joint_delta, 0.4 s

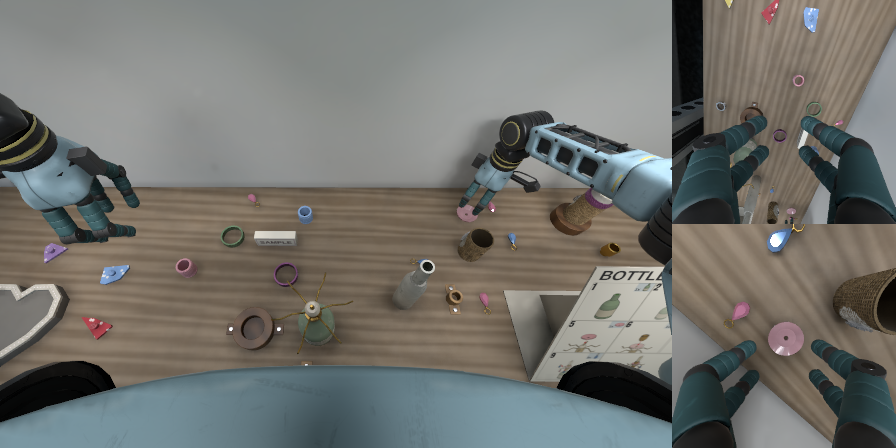R joints 69 45 -93 59 87 -68 -125, 546 -362 74, -1 1 -100, -77 64 2, 56, tips 18 -36 131, 19 36 131, -19 36 131, -19 -36 131. L joints 85 90 -72 134 99 -99 -122, 333 317 331, 1 -1 -100, 98 22 1, 34, tips 18 25 131, 19 -25 131, -19 -25 131, -19 25 131. Torso joints 782. Base. Head 0 60. Camera 120 0 685, 50 0 -87, 0 -100 0

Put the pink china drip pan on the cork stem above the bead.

R476474505440502525467501t500500500i500500500m500500500r500499500 Lt500501500i500501500m500500500r500500500 B500500500 E500500
